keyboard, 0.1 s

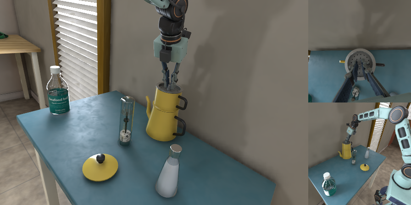R 94 232 634, 18 92 35, 89 0 -46, 15. Base. Camera 468, 6 45 89, 99 -14 0

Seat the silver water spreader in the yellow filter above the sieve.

> z10
